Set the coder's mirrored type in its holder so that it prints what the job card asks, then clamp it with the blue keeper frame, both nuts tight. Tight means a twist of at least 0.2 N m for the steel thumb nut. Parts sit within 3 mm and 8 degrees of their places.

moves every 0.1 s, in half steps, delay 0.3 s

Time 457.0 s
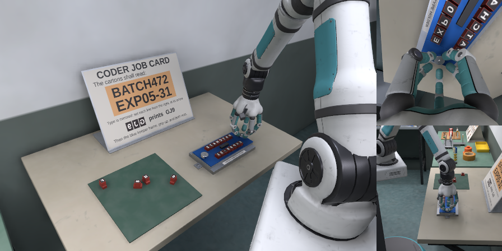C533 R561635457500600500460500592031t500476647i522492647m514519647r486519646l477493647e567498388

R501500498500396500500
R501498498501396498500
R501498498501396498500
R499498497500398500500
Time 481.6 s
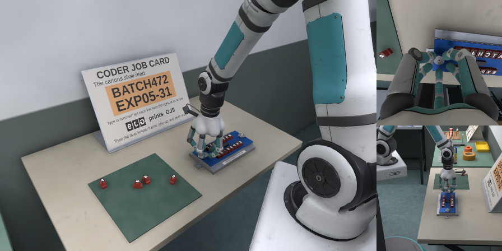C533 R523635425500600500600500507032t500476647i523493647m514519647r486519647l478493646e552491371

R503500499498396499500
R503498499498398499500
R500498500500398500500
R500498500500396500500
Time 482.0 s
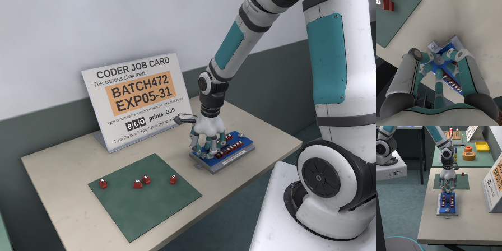C533 R523635425500600500559500581031t500477647i523493647m514519647r486519647l478493646e552491371

R501500498500396500500
R503500499500396500500
R503498499500396500500
R501498498500396500500
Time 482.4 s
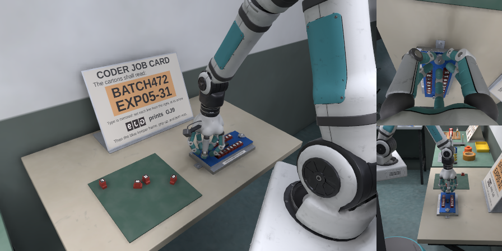C533 R523635424500600500486500599031t500477647i523493647m514519647r486519647l478493646e552491371

R501500498500396500500
R500500500500396500500
R502498501500396500500
R503498499500398500500
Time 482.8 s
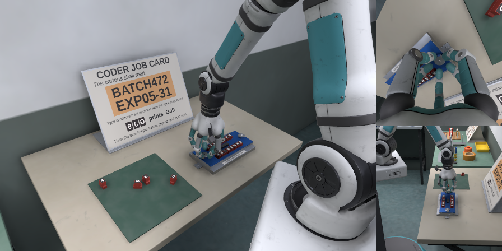C533 R523635424500600500427500568031t500477647i523493647m514519647r486519647l478493646e552491371

R501498498500398500500
R501498498500396500500
R500498500501396498500
R502500501501396498500
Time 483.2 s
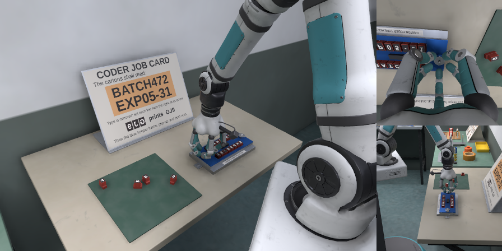C533 R523635425500600500400500498031t500477647i523493647m514519647r486519647l478493646e552491371

R503500499500396500500
R503502499500396500500
R501506498500396500500
R501508498500396500500
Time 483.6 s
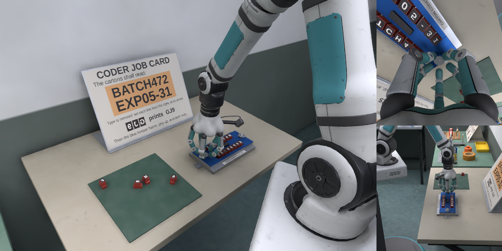C533 R523635425500600500431500428031t500477647i523493647m514519647r486519647l478493646e552491371

R501506498500398500500
R503506499500406500500
R502504501500444500500
R502500501500482500500
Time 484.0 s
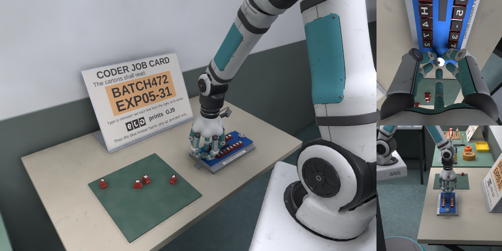C533 R523637424500600500501500400031t500477647i523493647m514519647r486519647l478493646e551491372

hold
hold
Rt500503500i498500500m498498500r502498500l501500501
R501500498t500506500i495501500m496495500r504495500l504501501
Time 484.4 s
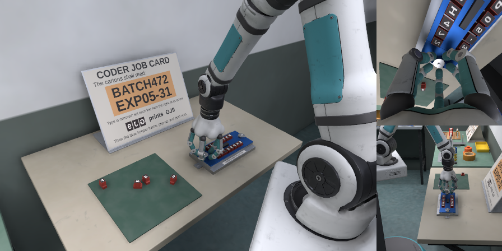C533 R523637425500600500525500403031t500477647i523493647m514519647r486519647l478493646e551492373

Rl505501500
R501500498500506500500i495502500m496495500r504495500l506502500
R501500498500542500500t500500499i495502500m499499499r501499499l502500499
R503500499500582500500t500507497i493502497m495493496r505492496l508503496
R503500499500600500500t500518490i479507486m485480485r514480485l523507485
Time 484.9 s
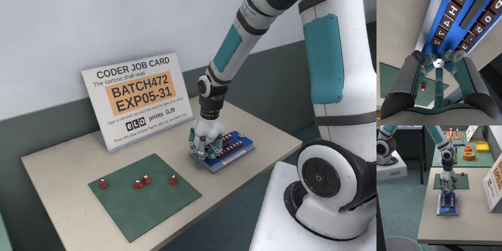C533 R523637425500600500524500403023t500481648i519494647m512516648r489516648l481494648e551492373

R501500498500604500500t500527483i468511473m478471473r521470473l535510473
R501500498500604500500t500529480i465513470m476468468r523467468l538510469
R503504499500604500500t500522484i470511474m480473473r519472473l532510473
R503504499500604500500i469511473m480472472r520472472l533510473
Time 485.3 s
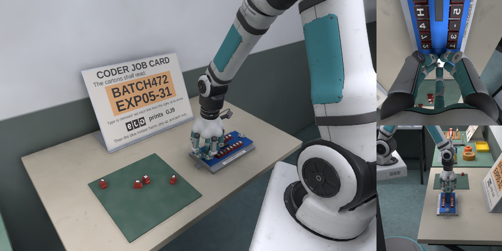C533 R523637424500600500458500409011t500488644i514494645m508511645r492512645l485496645e551491372

R503504499500604500500t500523483i468512472m479472471r520471471l534510471
R503504499500604500500
R503504499500604500500
R503504499500604500500
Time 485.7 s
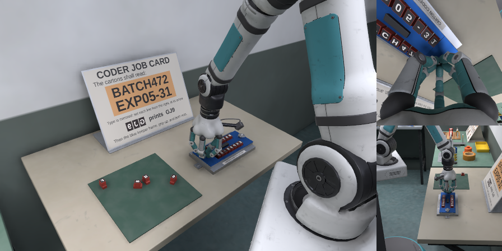C533 R523637424500600500406500465011t500487644i514494645m508511645r492512645l485496645e551491372

R503504499500604500500
R503504499500604500500
R503504499500604500500
R503504499500604500500
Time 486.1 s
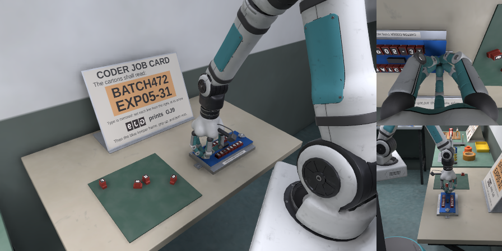C533 R522637425500600500409500541012t500487644i514494645m508512645r492512645l485496645e551491372

R503504499500604500500
R503504499500604500500
R503506499500604500500
R503506499500604500500
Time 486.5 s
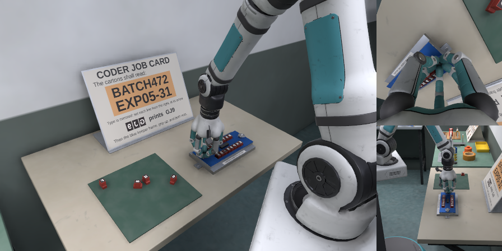C533 R522637425500600501463499593012t500487644i514494645m509512645r492512645l485496645e551491372

R503504499499604502500
R504504497499604502500
R504506497498604499500
R503506499498604499500
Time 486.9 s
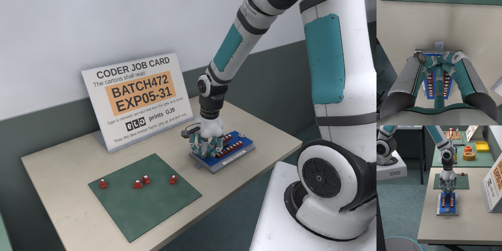C533 R523637425500600501539499592012t500487644i514494645m509512645r492512645l485496645e551491372

R504506497500604500500
R504506497500604500500
R503506499499604502500
R503506499499604502500
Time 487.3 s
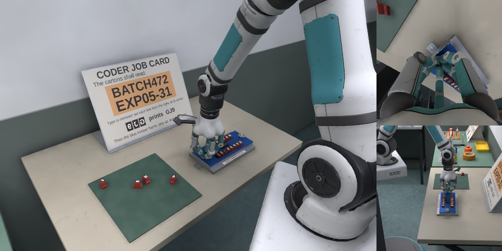C533 R523637425500600500592500538012t500487644i514494645m509512645r492512645l485496645e551492372

R501506498500604500500
R501506498500604500500
R501506498500594500500
R501506498500556500500
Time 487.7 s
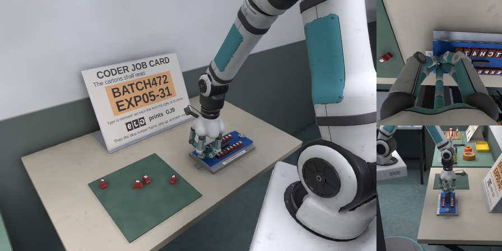C533 R523637425500600500593500462012t500487644i514494645m509511645r492512645l485496645e551492372

hold
R503504499500502500500
hold
Rt500523483i468512472m479472471r520471471l534510472
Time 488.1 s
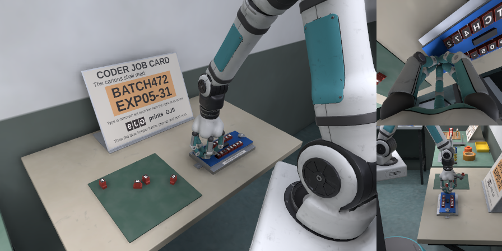C533 R523637425500600500568500426012t500487644i514494645m509511645r492512645l485496645e551492372

R501500498t500515490i477509483m485480482r514479482l525507482
R501496498t500500498i495503495m496496495r503495495l507501495
R501490498t500490502i507499501m504507501r495506501l494497501
R501486498500490500500t500489502i509499501m506508501r494507501l492497501
R502488501500452500500t500490503i510498503m507509503r493508503l491497502
R502496501500416500500t500497501i505499501m503504501r497504501l496499501
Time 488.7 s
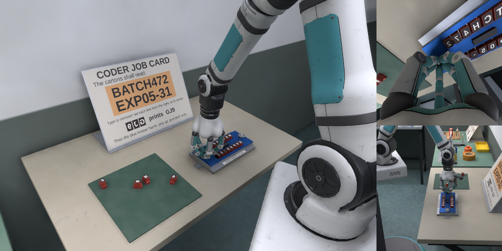C533 R523637424500600500568500426013t500486644i514494645m509511645r492512645l485495645e551491372

R502500501500400500500
R501500498500396500500i499500500
R501498498500396500500
R503498499499396502500
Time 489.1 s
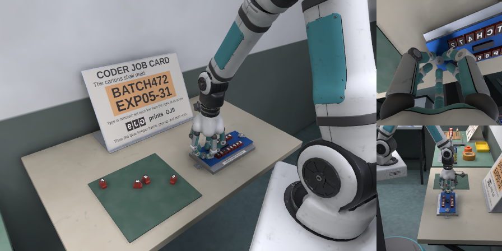C533 R523635425500600500592500461032t500476647i523493646m514520647r486519647l477493646e552491371

R503500499499396502500
R503500499500396500500
R500498500500396500500
R500498500500398500500
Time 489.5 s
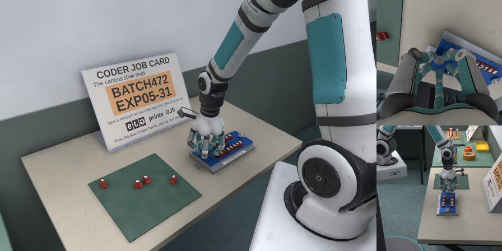C533 R523635425500600500593500537032t500476647i522493647m514519646r486519646l477493646e552491371

R501500498500398500500
R501500498500396500500
R503498499500396500500
R503498499500396500500
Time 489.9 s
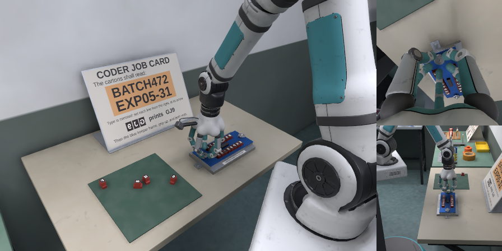C533 R523635425500600500541500591032t500476647i522493647m514519646r486519646l477493646e552491371

R503498499500396500500
R500500500500396500500
R500500500500396500500
R501498498500396500500
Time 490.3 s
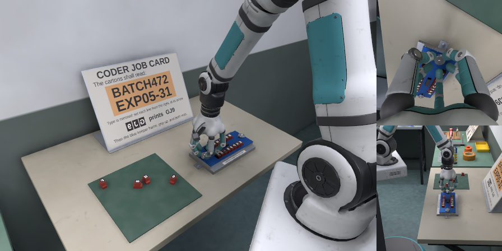C533 R523635424500600500465500594032t500476647i522493647m514519646r486519646l477493646e552491371

R503498499500396500500
R503498499500398500500
R500500500500398500500
R500498500500396500500
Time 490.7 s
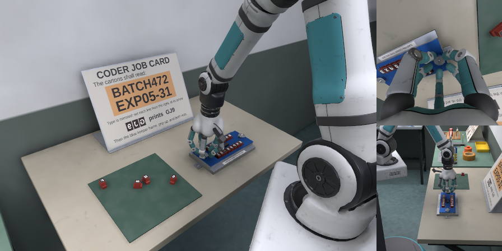C533 R523635424500600500409500542032t500476647i522493647m514519646r486519646l477493646e552491371

R501498498500396500500
R503500499500396500500
R503500499500396500500
R500502500502396501500
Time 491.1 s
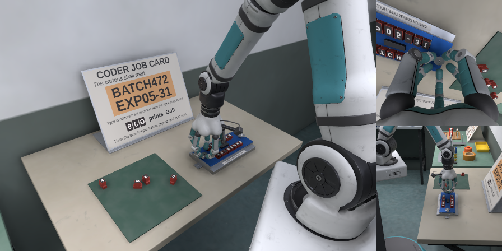C533 R523635425500600500406500467032t500476647i522493647m514519646r486519646l477493646e552491371

R501504498502396501500
R501508498500396500500
R503508499500396500500
R502506501500410500500
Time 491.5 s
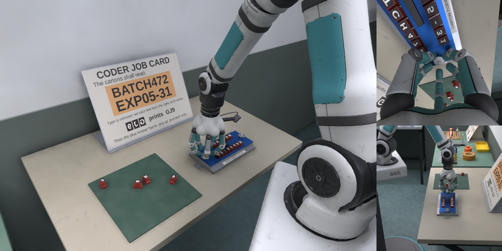C533 R523636425500600500456500410032t500476647i522493647m514519646r486519646l477493646e551491371

R503502499500448500500
hold
hold
R501500498t500501500
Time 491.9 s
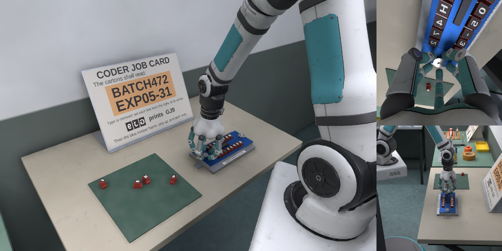C533 R523637425500600500523500403032t500476647i522493647m514519646r486519646l477493646e551492373

Rt500504500i496501500m498497500r502497500l503501500
Rt500505500i495502500m497496500r503496500l504501500
R502500501500508500500t500505500i495502500l504501500
R502500501500544500500t500500499i495502500m497496500r503496500l505501500
R501500498500582500500t500499500i499500500m497496500r500499500l501500500
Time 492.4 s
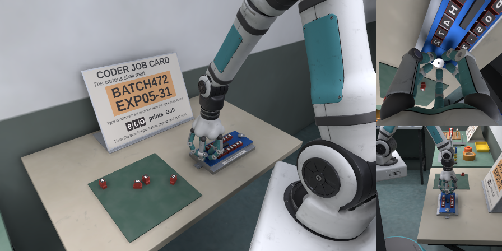C533 R523638424500600500526500403028t500479647i521493647m513518646r487518647l479493646e551492373

R501500498500600500500t500509496i489504494m494492495r506490494l510503494
R501500498500604500500t500520489i475509482m485480483r515479483l525508483
R500500500500604500500t500528482i464513470m478471471r521470471l536511471
R501500498500604500500i466512472m480473473r519472474l532510475
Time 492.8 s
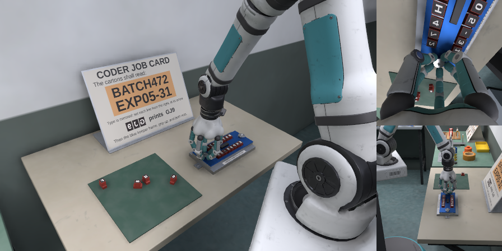C533 R523638425500600500485500401023t500480647i518493648m511515647r489516647l480494647e551492373

R503504499500604500500m481475475l531510475
R503504499500604500500i468511473m481474474r519472474l532511474
R502504501500604500500t500522484i468511472m480474473r519472473l532511473
R502504501500602500500
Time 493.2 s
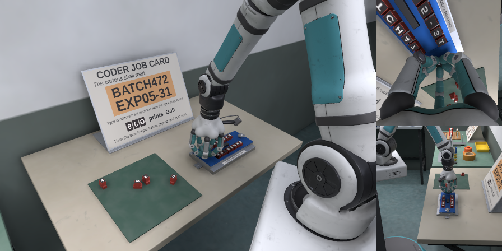C533 R523637424500600500420500440013t500487644i513495645m509512644r492513644l485495644e551492372

R503504499500602500500
R503504499500604500500
R503504499500604500500
R503504499500604500500
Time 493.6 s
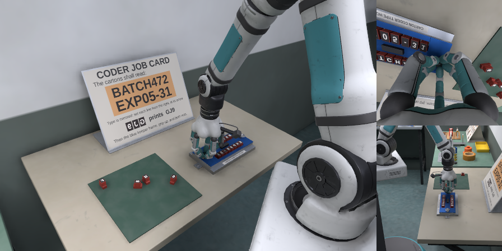C533 R523637424500600500401500513013t500487644i514495645m509512644r492514645l485495645e551492373

R504504500500604500500
R504504500500604500500
R504504500500604500500
R504504500500604500500
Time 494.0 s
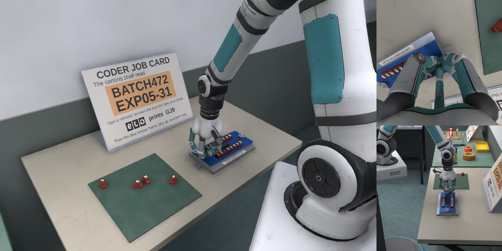C533 R522637425500600500438500579013t500487644i514495645m509512644r492514645l485495645e551492373

R503504499500604500500
R503504499500604500500
R504504497500604500500
R504504497500604500500
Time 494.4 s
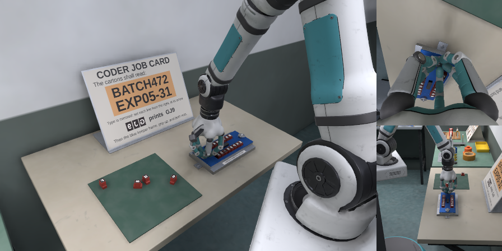C533 R522637425500600500511500599013t500487644i514495645m509512644r492514645l485495645e551492373

R504504497500604500500
R504504497500604500500
R504504497500604500500
R504504497500604500500
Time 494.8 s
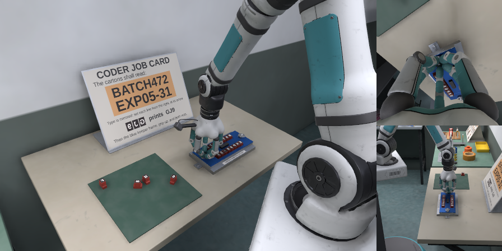C533 R522637425500600500578500563013t500487644i514495645m509512644r492514645l485495645e551492373

R504504497500604500500
R504504497500604500500
R504504497500604500500
R501504498500594500500
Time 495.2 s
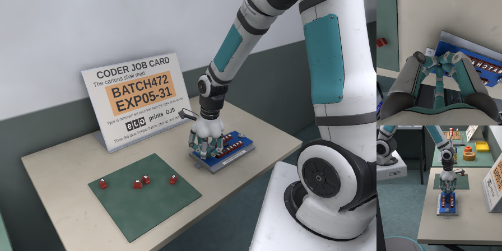C533 R523637425500600501600500491013t500487644i514495645m509512644r492514645l485495645e551492373

R501504498500556500500
hold
R501504498500502500500
hold
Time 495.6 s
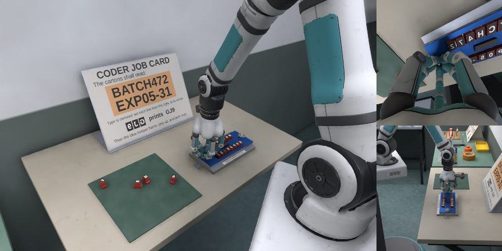C533 R523637425500600500570500428013t500487644i514495645m509512644r492514645l485495645e551492373

R501502498t500521485i468511473m481474474r519472474l532511474
R501500498t500514490i477508482m486482483r513480483l523508483
R501494498t500499499i495502496m497496496r503494496l506502496
R501490498t500490503i507498502m504507502r495505502l494498502
R501484498500490500500t500489503i509498502m505508502r494506502l492498502
R503486499500452500500i510498502m505509503r494507503l491498503
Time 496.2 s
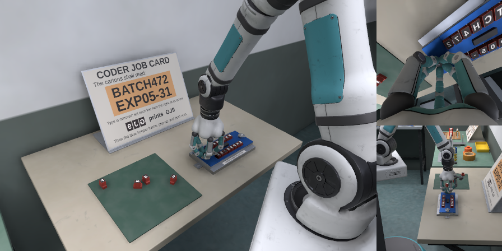C533 R523637425500600500567500426013t500487644i514495645m509511644r492513645l485495645e551492372

R503496499500414500500i505499501m503504502r497504501l496499501
R503500499500398500500r499501500
R501500498500398500500
R501498498500398500500t500501500i499500500m499499500
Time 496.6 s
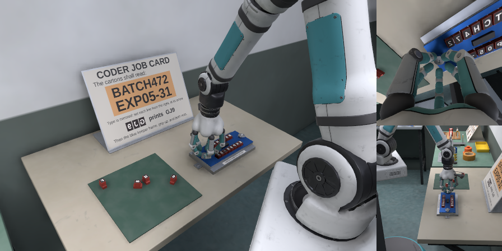C533 R523635425500600500583500444031t500476647i522493646m514519646r486519647l478493647e552491371

R500498500500396500500
R502500501500396500500
R503500499500396500500
R503500499500396500500
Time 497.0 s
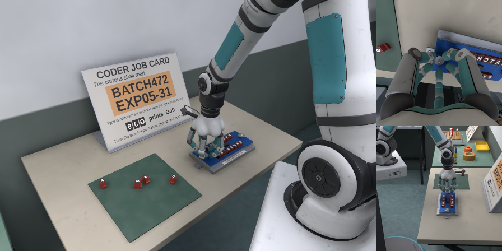C533 R523635425500600501596500527031t500477647i522493647m514519647r486519646l478493646e552491371

R501498498500396500500
R500498500500396500500
R500498500500396500500
R503500499500396500500
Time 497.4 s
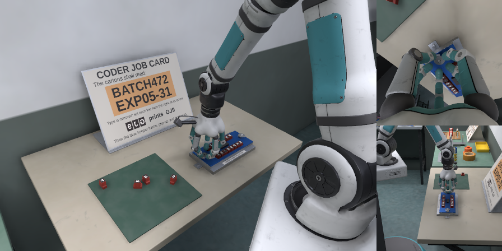C533 R523635425500600500558500582030t500477647i522493647m514519647r486519646l478493646e552491371

R503500499500396500500
R501498498501398498500
R501498498501398498500
R501498498500396500500
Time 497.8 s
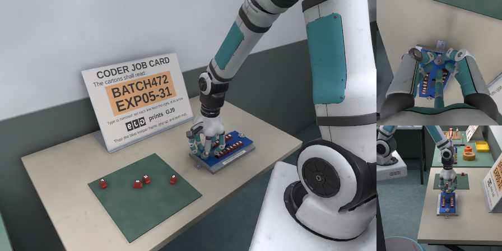C533 R523635425499600500484500599030t500477647i522493647m514519647r486519646l478493646e552491371

R502500501500396500500
R502500501500396500500
R501498498500396500500
R501498498500396500500
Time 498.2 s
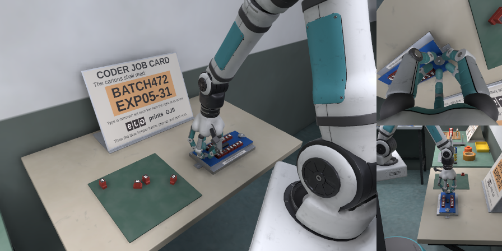C533 R523635424500600500419500559030t500477647i522493647m513519647r486519646l478493646e552491371

R503498499500396500500
R503500499500396500500
R500500500500398500500
R500500500501398498500
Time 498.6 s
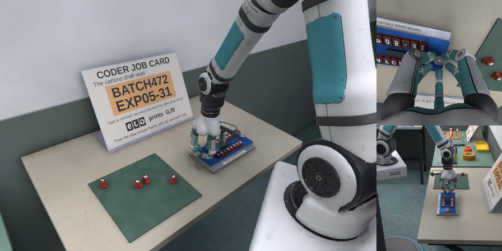C533 R523635424500600500401500485030t500477647i522493647m513519647r486519646l478493646e552491371

R501502498500396500500
R501504498500396500500
R503506499502396501500
R502506501502396501500
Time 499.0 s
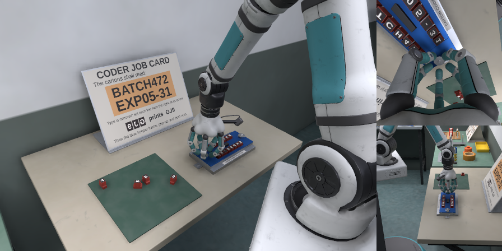C533 R523636425500600500439500421030t500477647i522493647m513519647r486519646l478493646e551491372

R503506499500410500500
R501504498500448500500
hold
R503498499500498500500
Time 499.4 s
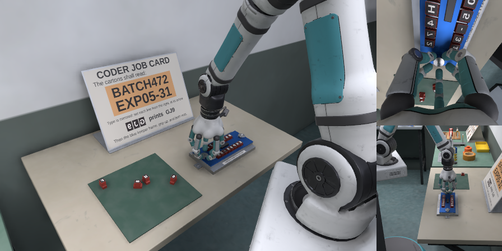C533 R523637425500600500511500401030t500477647i522493647m513519647r486519646l478493646e551492373

hold
Rt500502500i498501500m498497500r501499500l502501500
R500500500t500505500i495502500m497495500r503497500l505501500
Rt500505500m497495499
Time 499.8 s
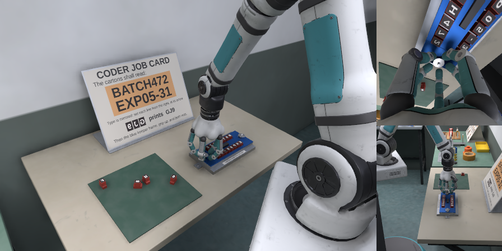C533 R523638425500600500526500403030t500477647i522493647m513519647r486519646l478493646e551492373

Rt500505500i495502500m496495499r503496500l505501500
R501500498500514500500t500500499i499500500m499499499r503496500l500500499
R501500498500552500500t500503499i496501498m497497498r501498499l503501498
R503500499500586500500t500514492i481506488m488484488r510485489l519506489
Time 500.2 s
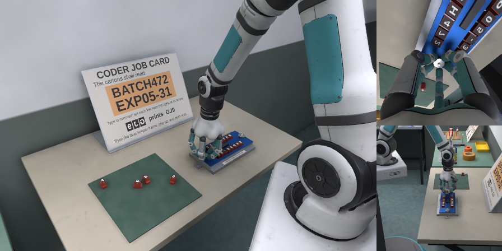C533 R523638425500600500526500403023t500481647i519494647m511515647r488517647l481494647e551492373

R503500499500602500500t500525485i469511477m480473477r518475478l531510478
R501500498500604500500t500528481i465512471m478470470r520471472l535511472
R501504498500604500500t500520486i470510476m481474475r518475477l530510476
R502504501500604500500t500521485i470510475m480473474r518474476l531510475
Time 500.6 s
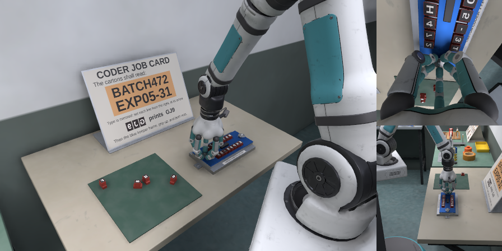C533 R523637425500600500472500404013t500487644i514495644m509511645r491513645l485495645e551492373

R502504501500604500500i469510474m480473473r519473475l532510474
R502504501500604500500t500522484i468511473m479472472r519472474l533511473
R502504501500604500500
R503504499500604500500i467511472m479472471r519472473l533511472
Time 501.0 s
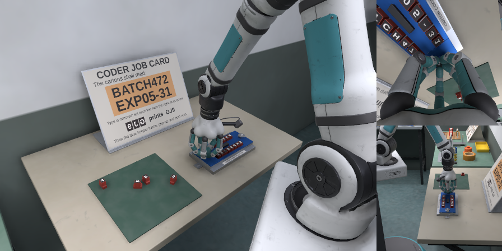C533 R523637424500600500408500460013t500487644i514495645m509511645r491513645l485495645e551492373

R503504499502604501500
R503504499500604500500
R503504499500604500500
R504504500500604500500
